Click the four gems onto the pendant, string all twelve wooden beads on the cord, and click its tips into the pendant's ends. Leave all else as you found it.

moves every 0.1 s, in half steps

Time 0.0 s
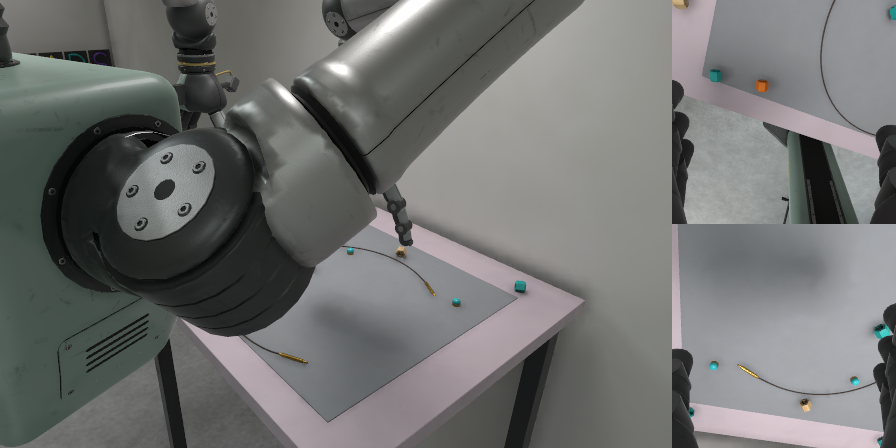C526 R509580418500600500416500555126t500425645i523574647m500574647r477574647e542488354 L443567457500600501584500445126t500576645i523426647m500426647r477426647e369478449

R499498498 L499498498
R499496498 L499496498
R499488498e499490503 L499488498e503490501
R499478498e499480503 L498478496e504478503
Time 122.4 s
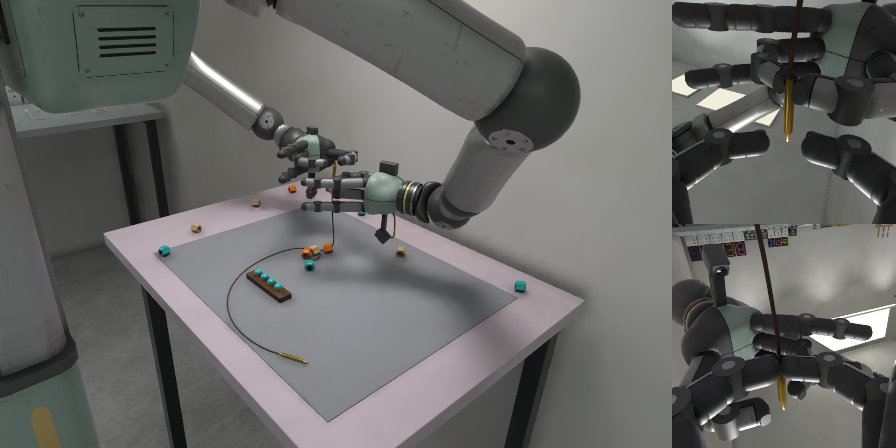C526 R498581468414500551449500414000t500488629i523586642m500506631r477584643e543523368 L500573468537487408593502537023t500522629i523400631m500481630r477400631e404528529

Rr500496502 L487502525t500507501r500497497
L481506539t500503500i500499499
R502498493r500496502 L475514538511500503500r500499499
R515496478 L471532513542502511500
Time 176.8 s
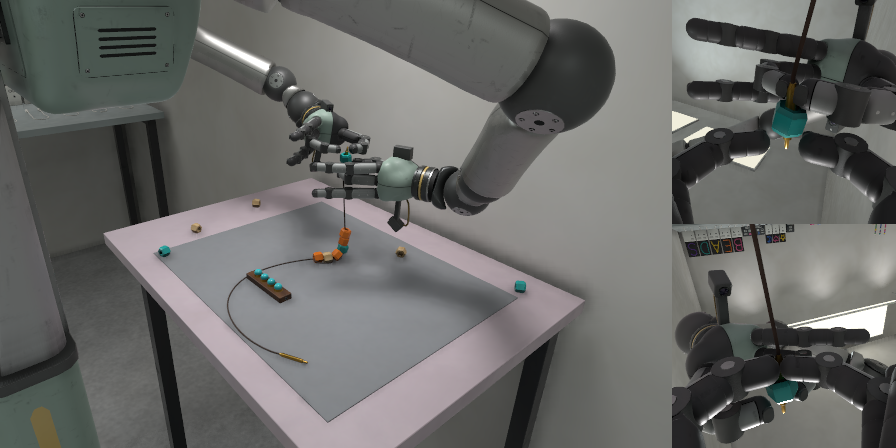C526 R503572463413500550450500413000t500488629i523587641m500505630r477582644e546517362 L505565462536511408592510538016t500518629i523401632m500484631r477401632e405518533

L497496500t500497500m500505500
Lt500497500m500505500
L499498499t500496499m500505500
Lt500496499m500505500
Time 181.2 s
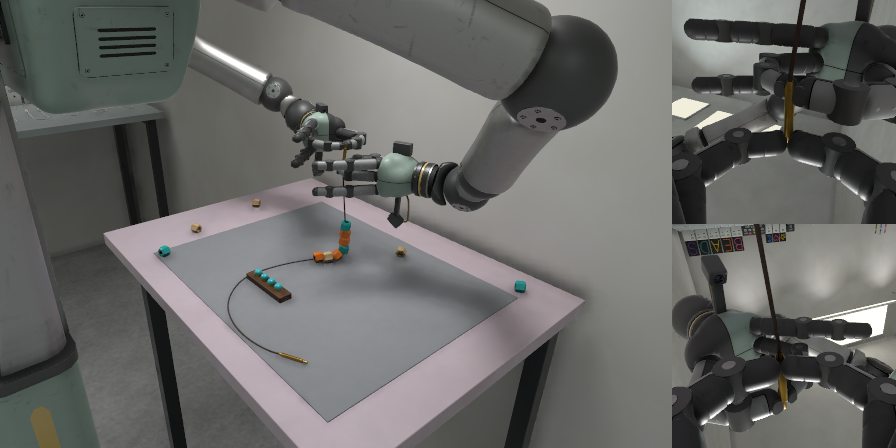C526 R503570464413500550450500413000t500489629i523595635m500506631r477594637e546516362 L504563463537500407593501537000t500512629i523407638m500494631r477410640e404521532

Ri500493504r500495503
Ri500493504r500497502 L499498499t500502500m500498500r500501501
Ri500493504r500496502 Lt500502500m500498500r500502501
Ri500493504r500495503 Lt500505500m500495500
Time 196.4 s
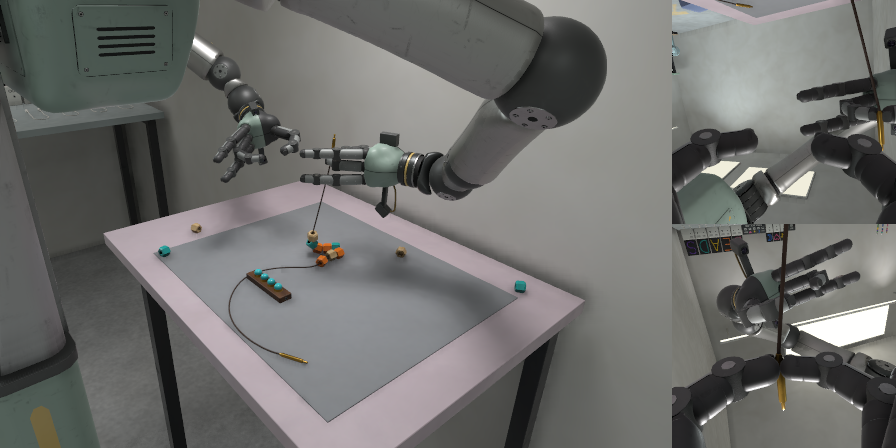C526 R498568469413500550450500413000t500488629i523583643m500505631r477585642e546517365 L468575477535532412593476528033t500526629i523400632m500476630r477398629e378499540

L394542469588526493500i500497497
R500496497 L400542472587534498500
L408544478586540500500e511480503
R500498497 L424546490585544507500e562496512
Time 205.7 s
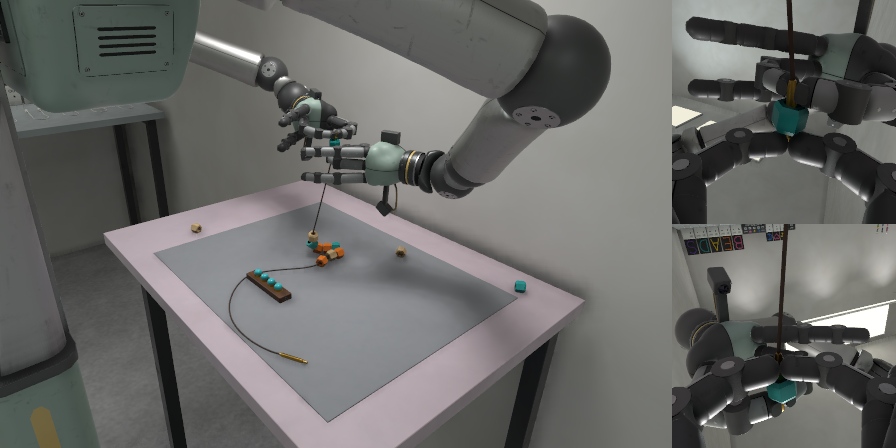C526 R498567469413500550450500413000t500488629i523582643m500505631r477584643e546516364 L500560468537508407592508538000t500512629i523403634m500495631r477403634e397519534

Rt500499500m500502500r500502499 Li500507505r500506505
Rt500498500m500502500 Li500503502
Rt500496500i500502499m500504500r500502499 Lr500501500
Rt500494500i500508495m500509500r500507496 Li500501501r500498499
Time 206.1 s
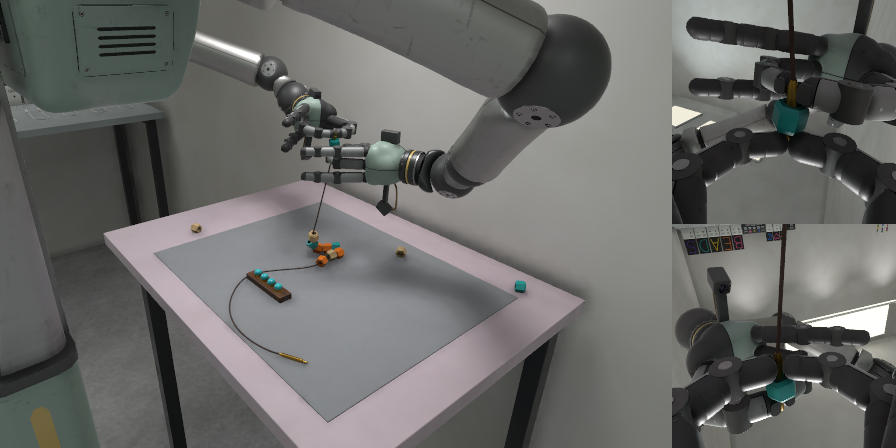C526 R498567469413500550450500413004t500486629i523583643m500508630r477586642e546516364 L500560468537508407592508538000t500512629i523408638m500495631r477408638e397519534

Rt500491500i500510493m500511500r500507495
Rt500491500i500510493m500511500r500511492
Rt500495499i500511492m500507500r500508494 Li500499499
Ri500510492 Li500497498r500501500
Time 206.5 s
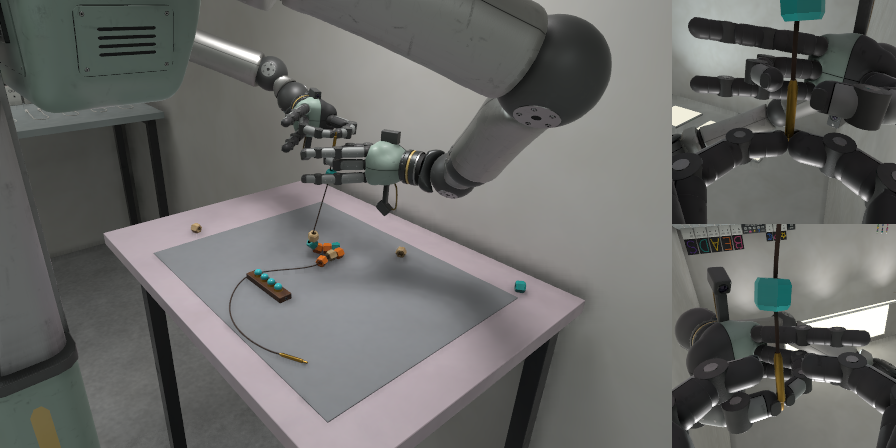C526 R498567469413500550450500413025t500477629i523595635m500519630r477595636e546516364 L500560468537508407592508538000t500512629i523409639m500495631r477406636e397519534

Rt500501500r500504496
Ri500503497r500504496 Li500500499r500502501
Rt500500501i500504496r500505495 Li500499499r500504503
Ri500504496 Li500500499
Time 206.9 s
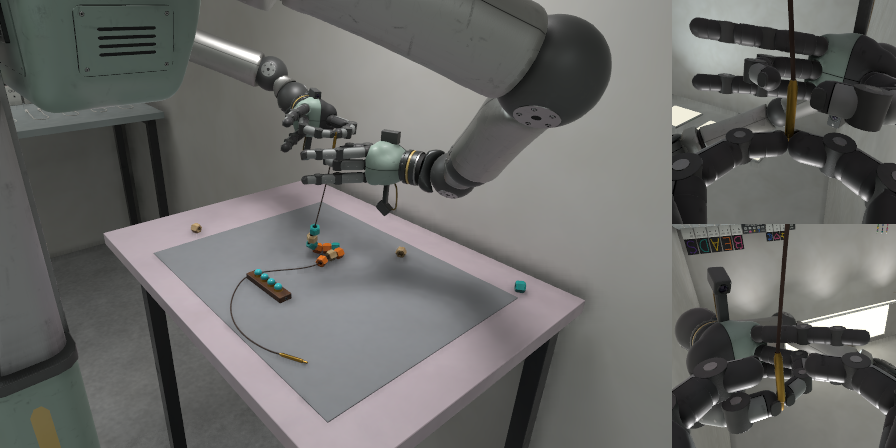C526 R498567469413500550450500413026t500478629i523599632m500521631r477600631e546516364 L500560468537508407592508538000t500512629i523408637m500495631r477408638e397519534

Rt500501500m500499500 Li500503502
R496496501t500505500m500496500 L496496501495500488500
R494494505m500495500 L491496502487500477500
R494494505t500504500m500495500 L491498502487500479500
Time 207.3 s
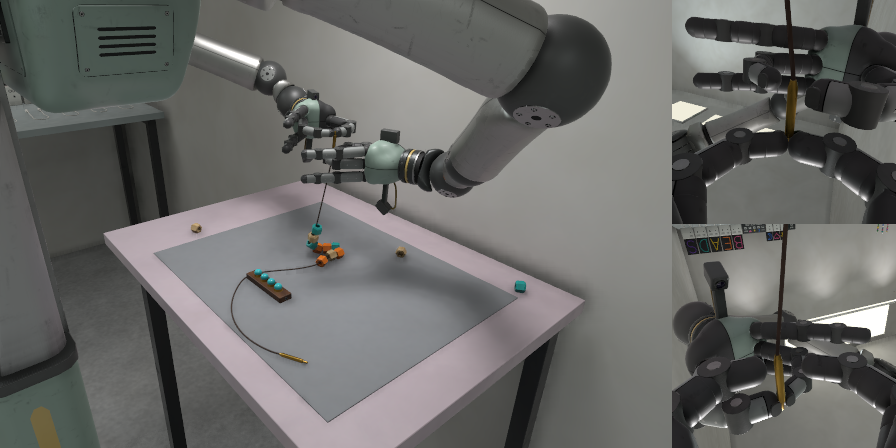C526 R498566469413500550450500413020t500481629i523599633m500518631r477602629e546516365 L499559469537501407593502537000t500512629i523410639m500495631r477411640e396521533

R497496503t500503500m500495500
Rt500503500m500495500 L497496500
Rt500503500m500495500
Rt500504500m500495500
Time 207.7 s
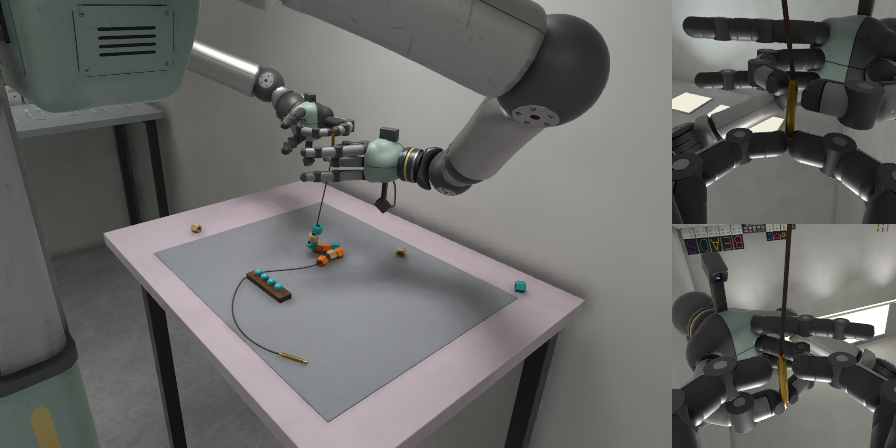C526 R498566470413500550450500413011t500484629i523599633m500512631r477602629e546516365 L499559469537497407593499537000t500512629i523411639m500495631r477411640e396523532

Rt500504499m500495500
Rt500504499m500495500
Rt500504500m500495500
Rt500504500 L499498499t500499500i500501500m500502499
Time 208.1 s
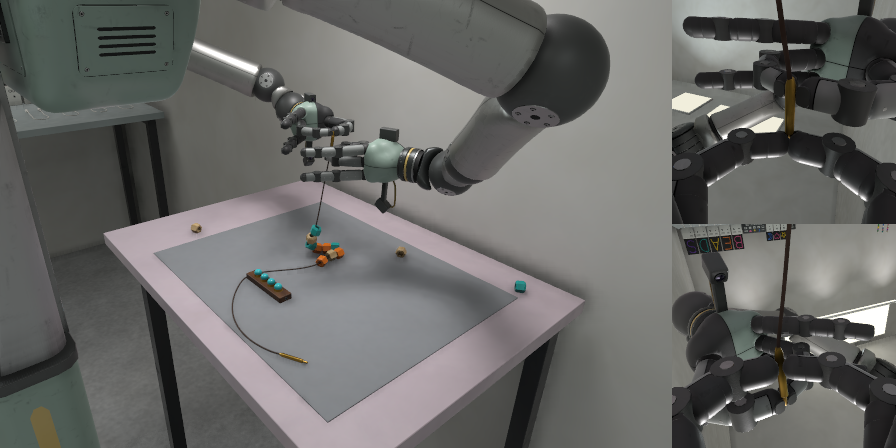C526 R498566470413500550450500413001t500488629i523599633m500506631r477602629e546516365 L499559469537497407593499537000t500511629i523411639m500496630r477411640e396523532

R499496499t500504500 L499496499t500501500i500499499m500499500r500499499
R499494499t500501499i500504497m500497498r500500501 L499494499m500498500
Rt500502497i500502499m500494495r500498502 Lt500502500i500498499m500497500r500498499
Rt500504496i500497502m500491494r500494505 Lt500505500i500493495m500492500r500493495
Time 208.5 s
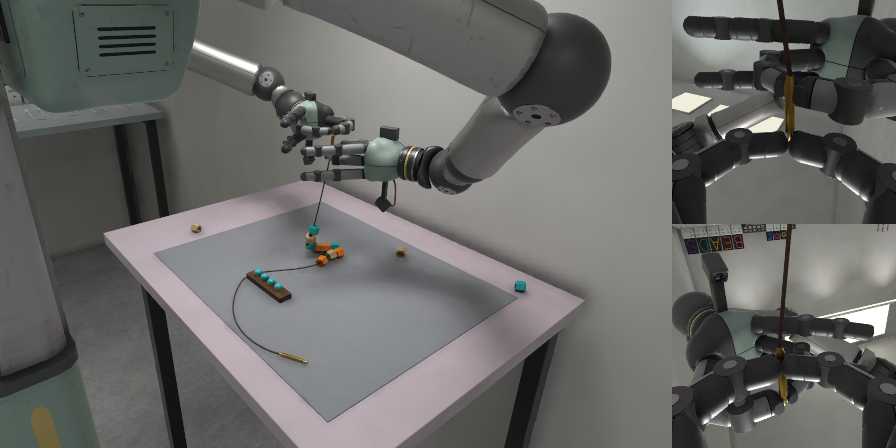C526 R498565470413500550450500413000t500489630i523601631m500506631r477602629e547516365 L499558469537497407593499537000t500512629i523410638m500495630r477410639e396522532

Ri500493506r500494505 Lt500508500i500491494m500490500r500491493
Rt500505497i500493506m500491495r500494505 Lt500510500i500491493m500488500r500491493
Ri500495503r500494505 Lt500511501i500494495m500488501r500493494
Rr500493505 L497498503t500510502i500497497m500490501
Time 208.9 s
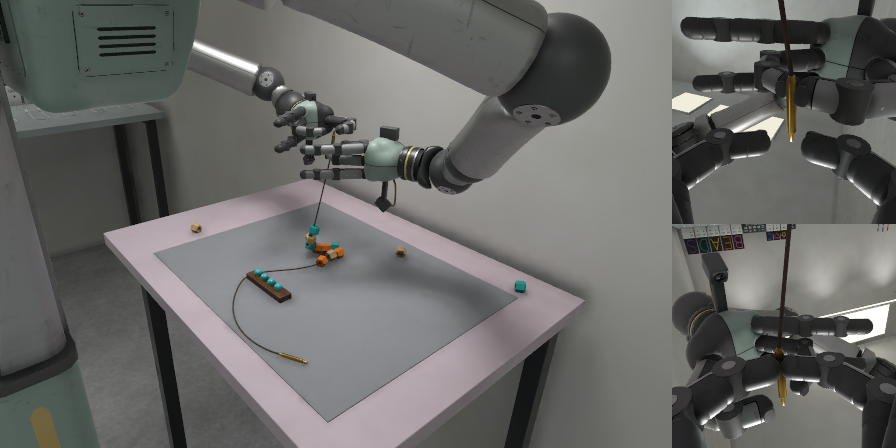C526 R498565470413500550450500413000t500488629i523591639m500506631r477595635e547516365 L499558469537497407593499537022t500522629i523401633m500482630r477400632e396522532

Ri500499501r500493504 L492498512t500506501r500497498
Ri500501499r500493504 L486500526t500502500
Rr500493504 L479502540t500500499
Rr500493504 L463508552503500503500
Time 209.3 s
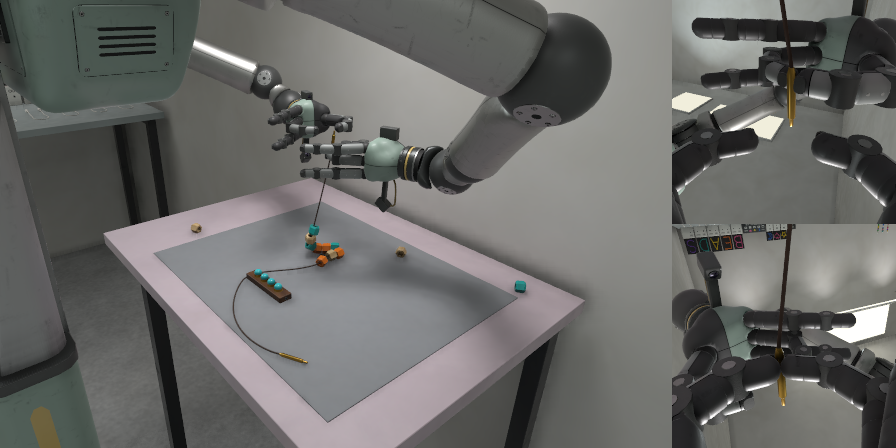C526 R498565470413500550450500413000t500488629i523585642m500506631r477586641e547516365 L496559475537497407593499537033t500527629i523401633m500476631r477397629e394521533

Rr500493504 L439520558509500510500
R497496497 L417534551519500521500
R497496497r500496502 L405544532529500533500e448434523
L402550513540498542500
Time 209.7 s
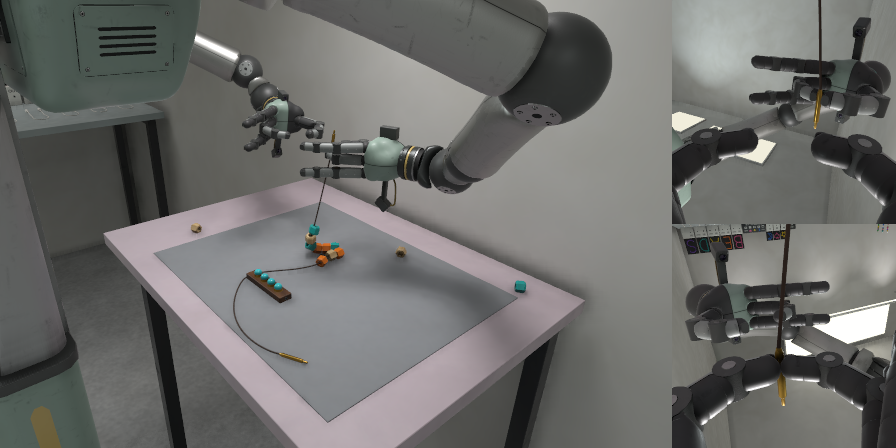C526 R498565470413500550450500413000t500488629i523584643m500506631r477580645e547516365 L480566486537516408592508538033t500526629i523401633m500476631r477397629e383510538

L402552508548494551500
R500498497 L402552508554490554500
R500496497 L402552508558486555500
L405550508558484555500
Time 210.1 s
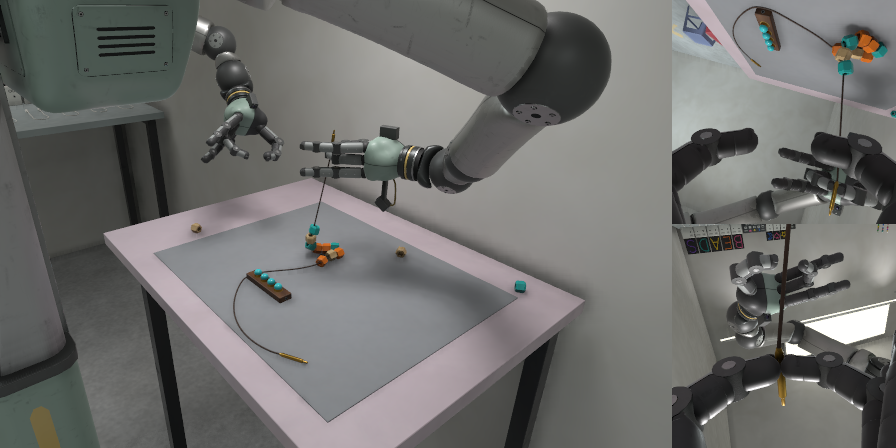C526 R498565470413500550450500413000t500488629i523584643m500506631r477578645e547516365 L458579488528562427581525553033t500526629i523401633m500476631r477397629e369498538

L403552506559480554500
L405554508560478548500
L405556508560476543500e511498503
L412558507555478534500
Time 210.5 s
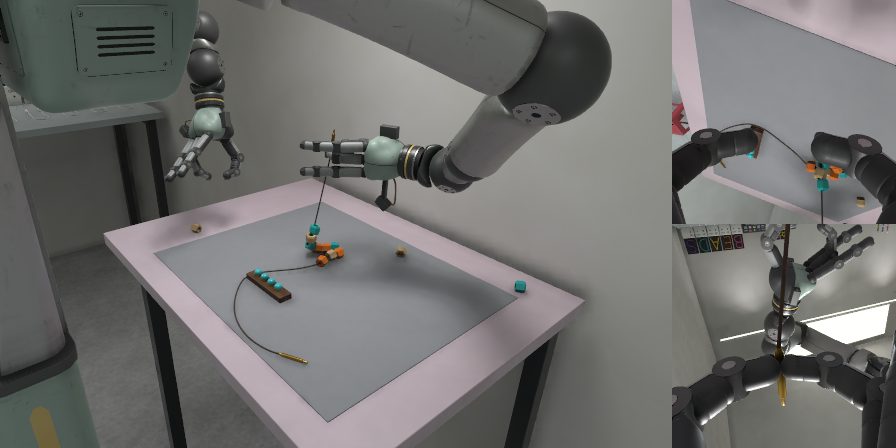C526 R498565470413500550450500413000t500488629i523584643m500506631r477578645e547515365 L437592491509593465561523576033t500526629i523401633m500476631r477397629e366495538

L425566506547480528500
L446570503534486520500
L473564500521492511500
L490548498511496506500
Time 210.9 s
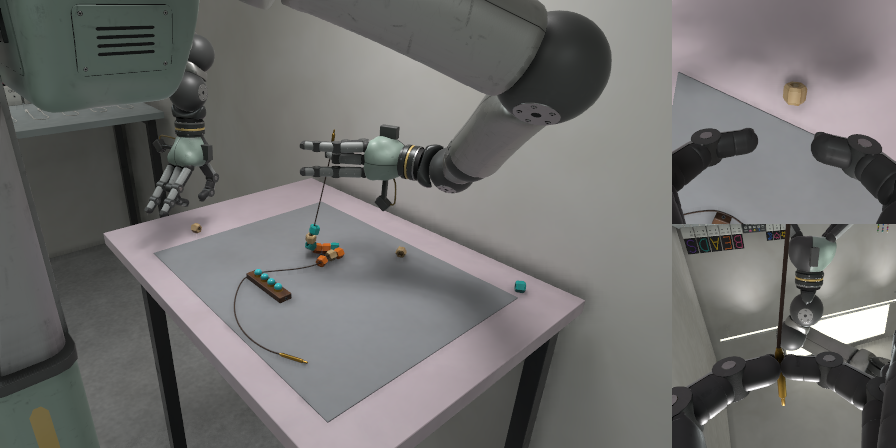C526 R498565470413500550450500413000t500488629i523584643m500506631r477578645e547515365 L425606493497599490549510587033t500526629i523401632m500476631r477398629e373502538

L496522498
L499504499
hold
hold
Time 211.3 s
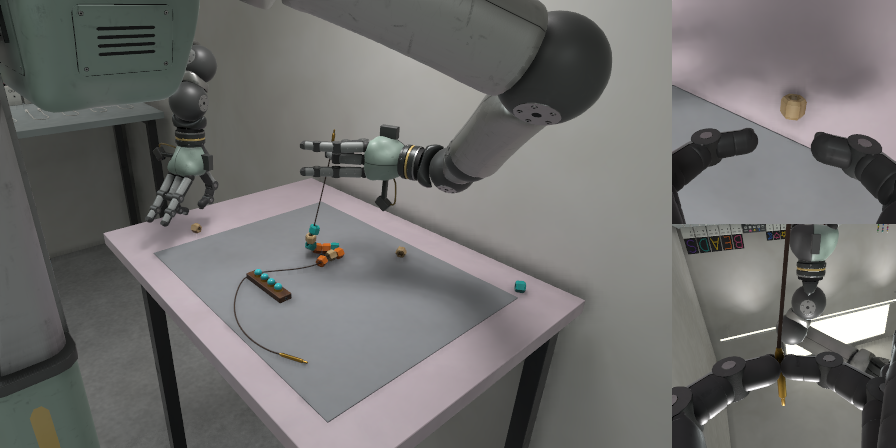C526 R498565470413500550450500413000t500488629i523584643m500506631r477578645e547515365 L424609493496600492548509587033t500526629i523401632m500476631r477398629e374504538

hold
hold
R500500497 L501498499
hold
L500500497
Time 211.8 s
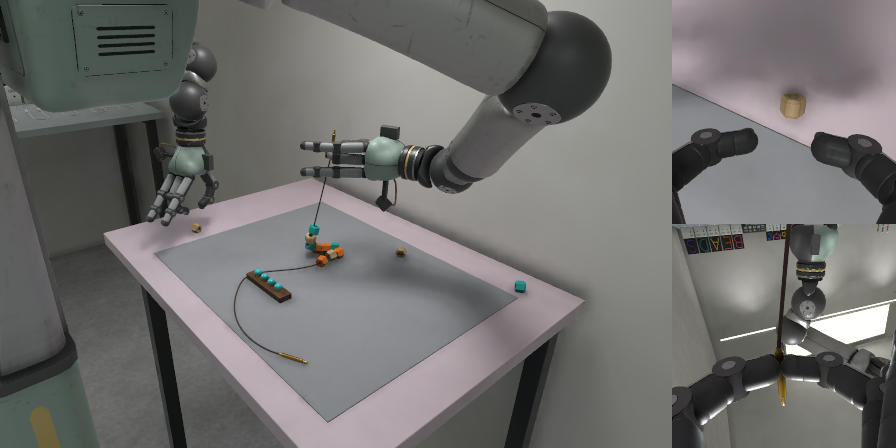C526 R498565470413500550450500413000t500488629i523584643m500506631r477578645e547515365 L425609493496600492548509587033t500526629i523401632m500476631r477398629e375504538

hold
hold
L496538501501502499500t500498500m500502499
L494574503501506499500t500494500m500505499e516530494
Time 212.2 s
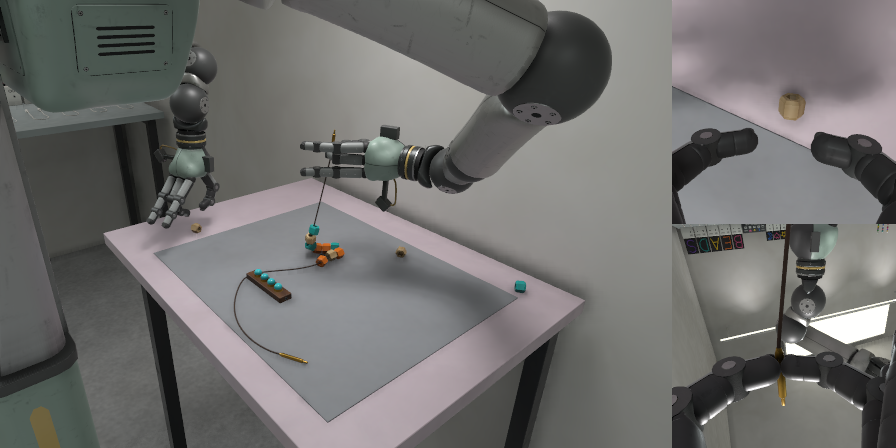C526 R498565470413500550450500413000t500488629i523584643m500506631r477578645e547515365 L425613493496600492549509587032t500526629i523401632m500476631r477398629e375506538

L494564503m500505500
L497536503500502500500m500505500
L499514499t500497500m500505500
Lm500504500
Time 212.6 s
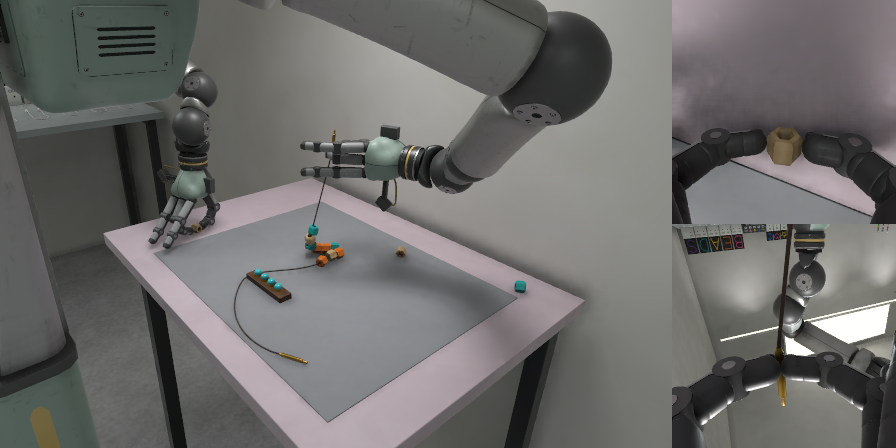C526 R498565470413500550450500413000t500488629i523584643m500506631r477578645e547515365 L424622494496600493551509586021t500521628i523401632m500482631r477397629e377509537

Lt500498501
Lt500501500m500502499
Lt500500499i500499499m500505497r500503503
Lt500498498i500502502m500508495r500506505
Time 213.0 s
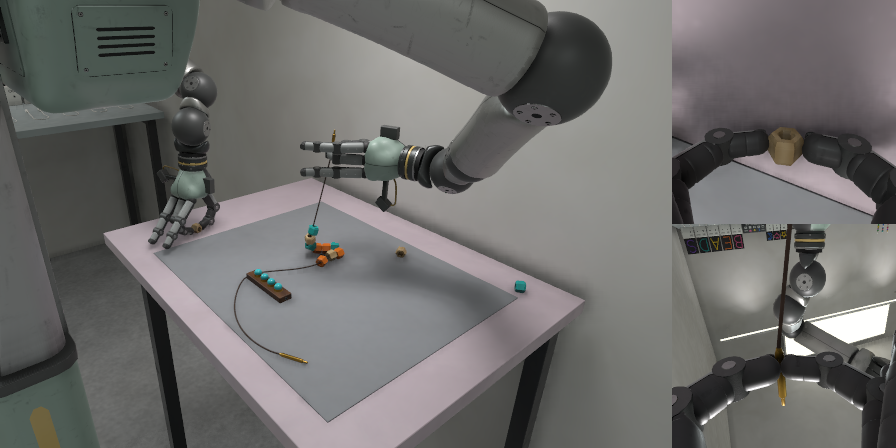C526 R498565470413500550450500413000t500488629i523584643m500506631r477578645e547516365 L424622494496600493551508586019t500520628i523401633m500484630r477398630e377509537

Li500505504m500507497r500506505
L499498499t500495499i500506504m500507498r500506505
L499484499i500506504r500506505
L501464499i500506504r500506505
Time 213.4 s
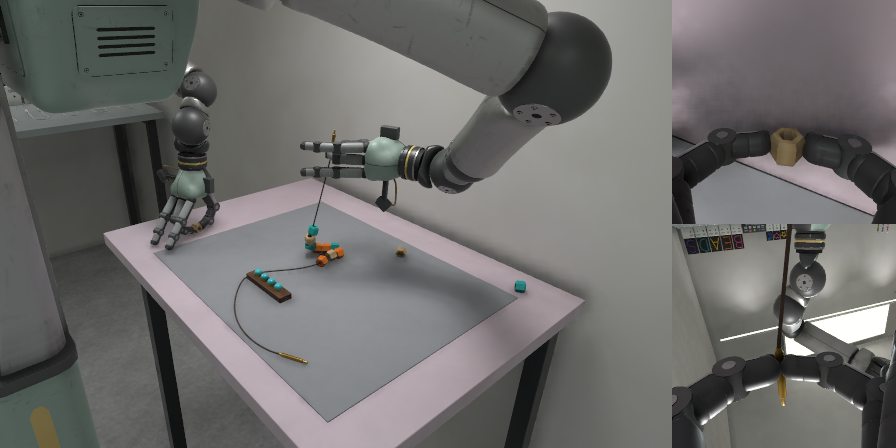C526 R498565470413500550450500413000t500488629i523584643m500506631r477578645e547516365 L424621494496600493551509586017t500520628i523408638m500485630r477405636e377509537

L519430494495502497500t500495499i500507504m500508497r500506504
L540402491486506494500
L562400488474512486500t500495498i500505503r500503502
L580414484462516478500i500505503m500508496r500504502
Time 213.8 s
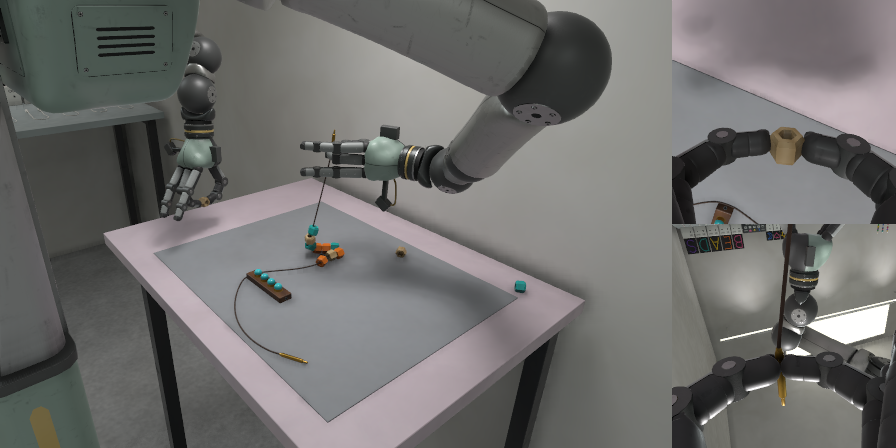C526 R498565470413500550450500413000t500488629i523584643m500506631r477578645e547516365 L432604492501598482555514582017t500520628i523415642m500485631r477411640e374501539

L590418484452520471500
L590422486447522465500
R499498499 L593422487441524459500r500504502e496486501
L591422485440522454500
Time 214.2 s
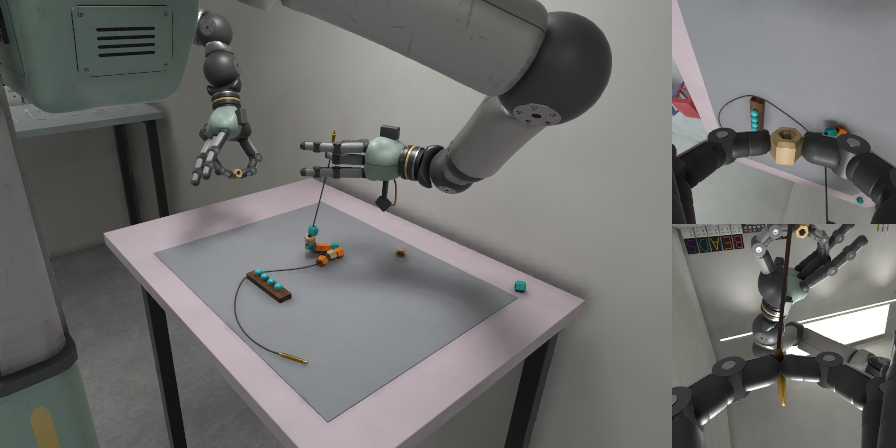C526 R498565470413500550450500413000t500488629i523584643m500506631r477578645e547516365 L452586488517582445573527563017t500520628i523419644m500485631r477416642e371497539

L593422484440518449500r500505502
L592426482443516446500
L592426482446512446500r500503501
L590428481449508449500
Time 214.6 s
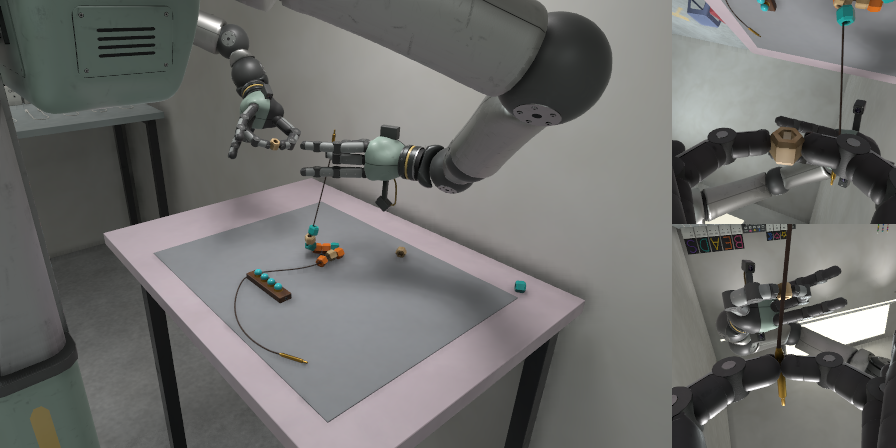C526 R498565470413500550450500413000t500488629i523584643m500506631r477578645e547516364 L473568484533542415589518543017t500520628i523419644m500485631r477421644e378502539

L590428478453506454500
L589432474461502460500
L583442455470500470500
L568460439481498482500
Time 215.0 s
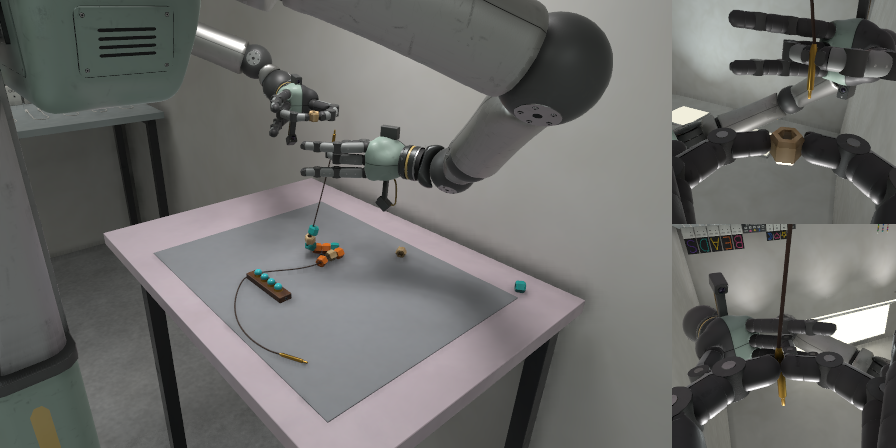C526 R498565470413500550450500413000t500488629i523584643m500506631r477578645e547516364 L493553478537505407593502537017t500520628i523419644m500485631r477421644e390513537

L549478435492498491500
L529494442
L512498465
L502500487
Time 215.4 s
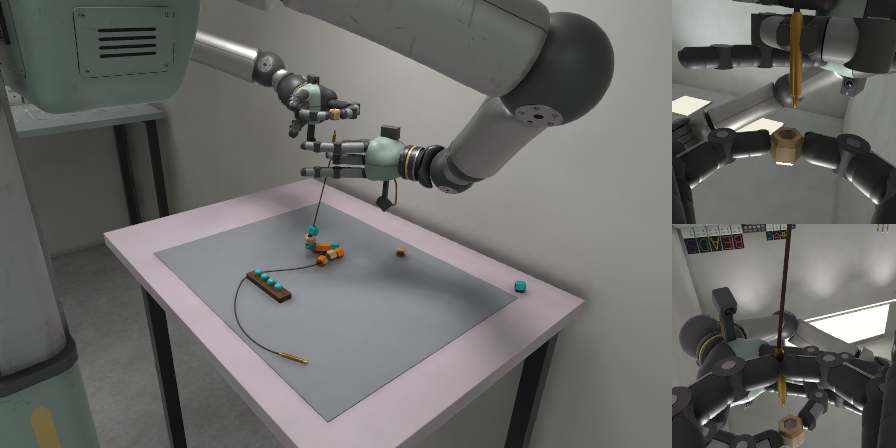C526 R498565469413500550450500413000t500488629i523584643m500506631r477578645e547516364 L500550466537500407593500537017t500520628i523419644m500485631r477421644e395519534

hold
hold
hold
hold
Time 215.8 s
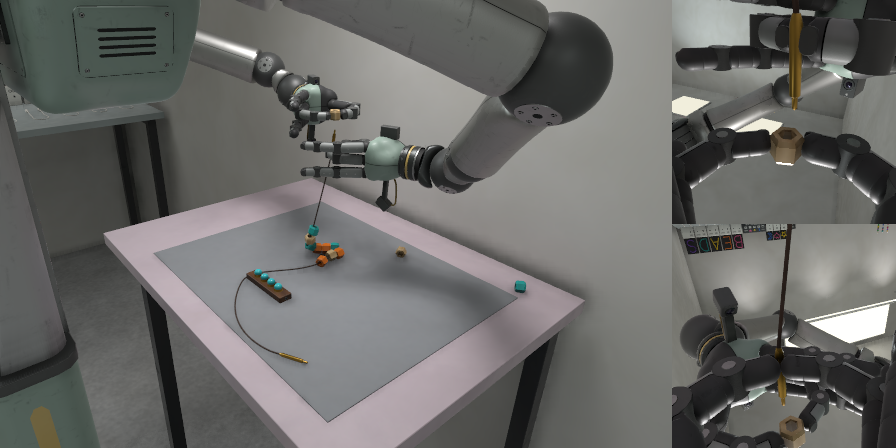C526 R498565470413500550450500413000t500488629i523584643m500506631r477578645e547516364 L501550467537500407593500537017t500520628i523419644m500485631r477421644e395519534

hold
L496500498
hold
hold
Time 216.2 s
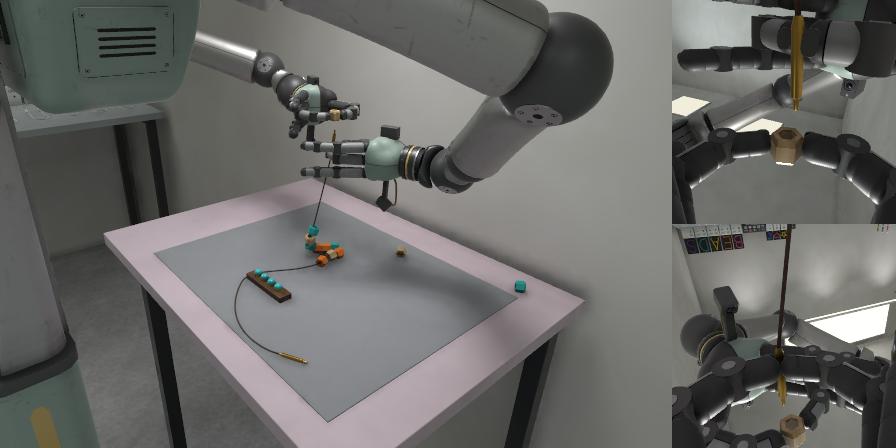C526 R498565470413500550450500413000t500488629i523584643m500506631r477578645e547516364 L500551466538500407593500538017t500520628i523419644m500485631r477421644e395519534

hold
L503500503505500512500
L505504506509500522500
L503512503508500517500
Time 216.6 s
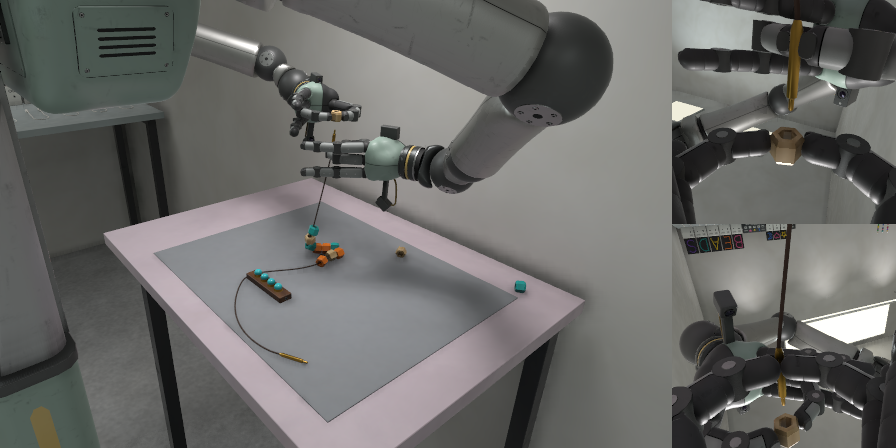C526 R498565470413500550450500413000t500488629i523584643m500506631r477578645e547516364 L501552467537507407592507538017t500520628i523419644m500485631r477421644e396517535

L497522500
L494528500
L494528500
L496524498
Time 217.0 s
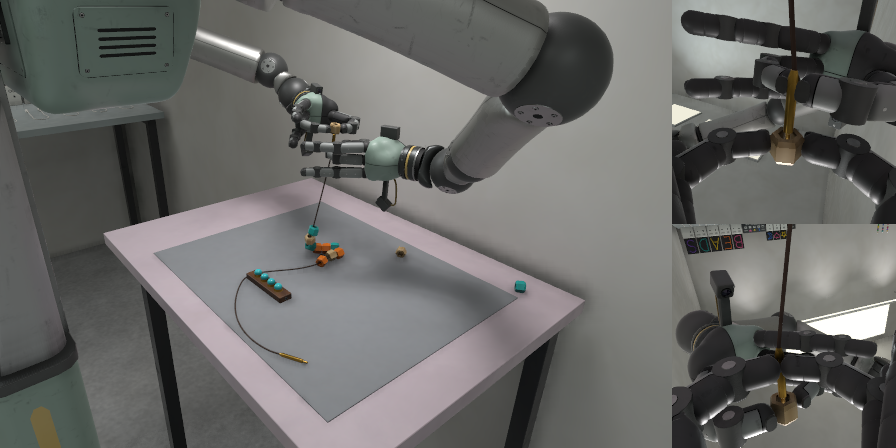C526 R498565470413500550450500413000t500488629i523584643m500506631r477578645e547516364 L501558468537508407592508538017t500520628i523419644m500485631r477421644e397518535

L497516500
L497508500
hold
hold
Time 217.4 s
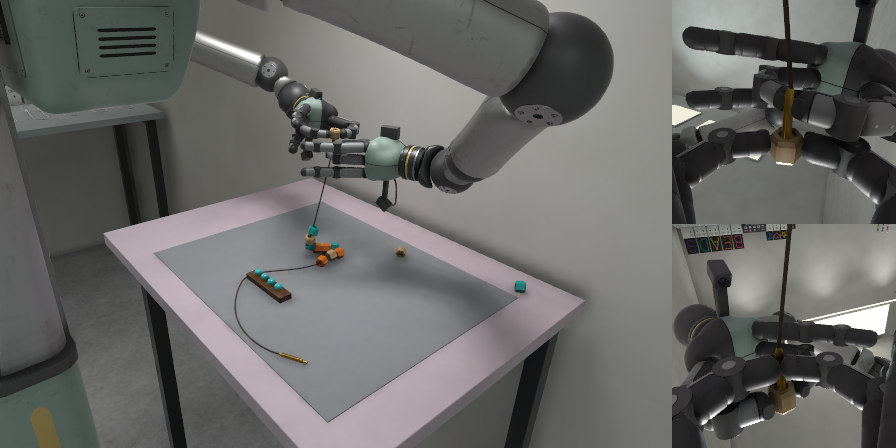C526 R498565470413500550450500413000t500488629i523584643m500506631r477578645e547516364 L500560468537508407592508538017t500520628i523419644m500485631r477421644e398519534

hold
L497500497t500497499m500505498
L497502497t500499500m500501500
Lt500501500m500499500
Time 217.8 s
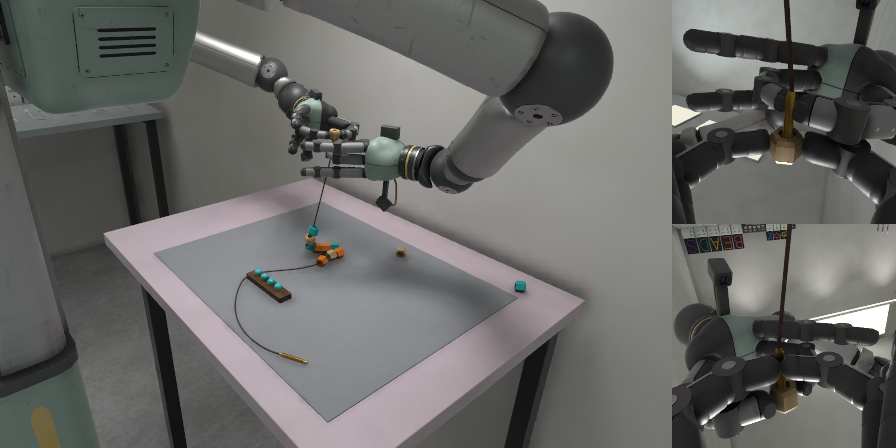C526 R498565470413500550450500413000t500488629i523584643m500506631r477578645e547516364 L500560468537508407592508538018t500520629i523419644m500484631r477421644e398519534

hold
Lt500501499m500500499
Lt500502500m500499500
Lt500503500m500498500
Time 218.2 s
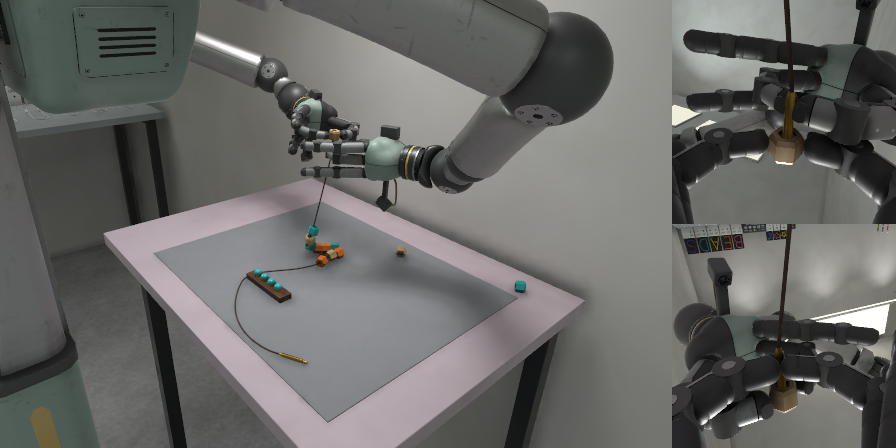C526 R498565470413500550450500413000t500488629i523584643m500506631r477578645e547516364 L500560468537508407592508538021t500522628i523419644m500483631r477421644e398519534

Lt500503500m500498500
Lt500501500i500495497m500497499r500494497
Lt500499500i500488493r500486492
L497498500t500497501i500479485m500503500r500477485
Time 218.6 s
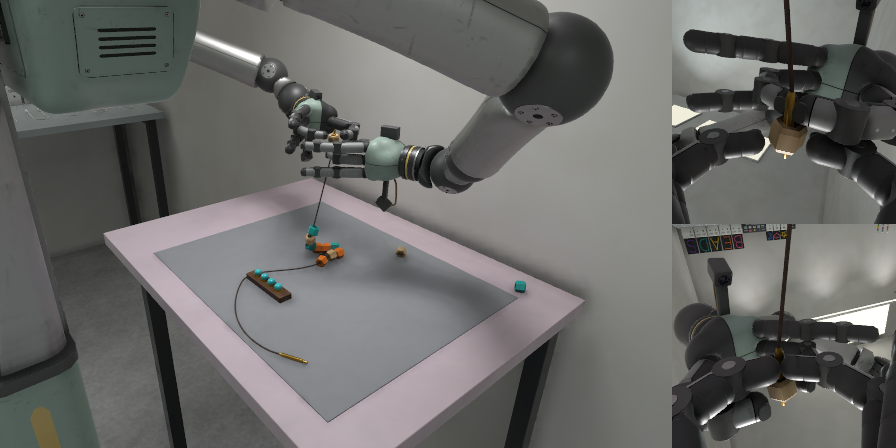C526 R498565470413500550450500413000t500488629i523584643m500506631r477578645e547516364 L500560468537508407592508538025t500523628i523411640m500480630r477412640e398519534

L496494504t500494500m500505500
L495488507
Lt500496500m500505500
L497494500t500497500m500505500
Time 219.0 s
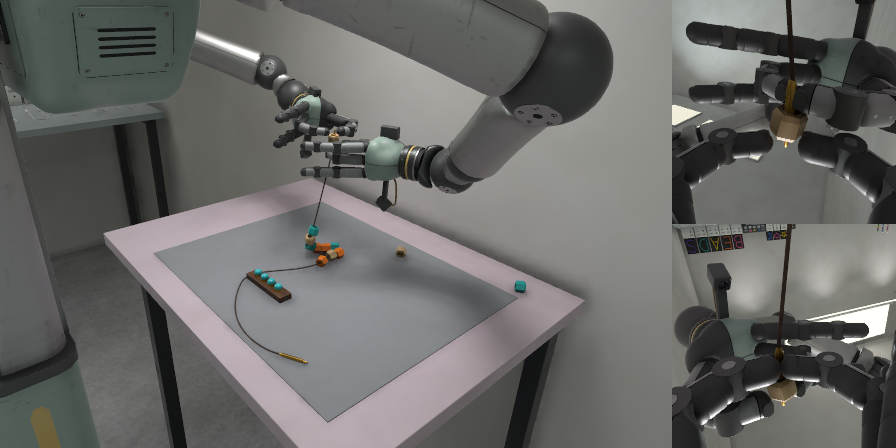C526 R498565470413500550450500413000t500488629i523584643m500506631r477578645e547516364 L500559469537508407592508538014t500518629i523397629m500486631r477398629e397518534

Lt500497500m500505500
L499498499t500496500m500505500
Lt500496500m500505500
Lt500498500m500505500
